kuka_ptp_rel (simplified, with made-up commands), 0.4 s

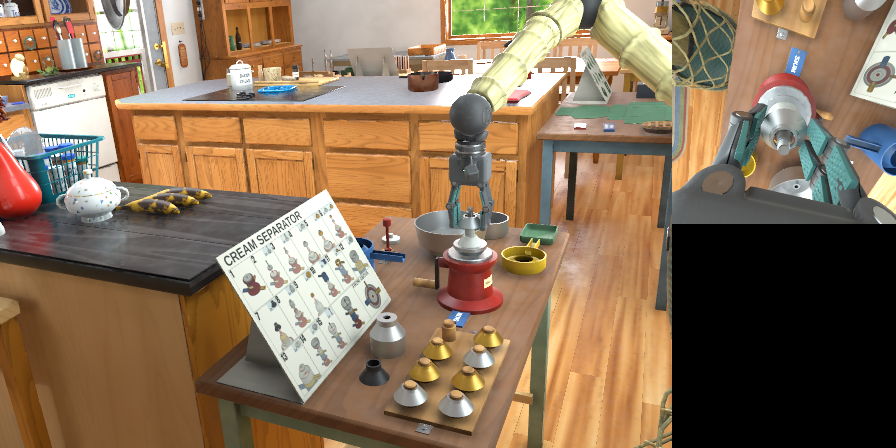R joints 131 31 54 121 -64 -65 -19, 588 -52 199, 0 0 -100, 100 4 0, 54. Torso joints 527. Base. Camera 206 1205 668, 47 -82 -34, -88 -48 -7

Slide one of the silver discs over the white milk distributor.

PTP_REL {A1 -1.84, A2 -1.29, A3 -2.42, A4 0.69, A5 -2.94, A6 3.44, A7 1.58}
GRIP(50.6)
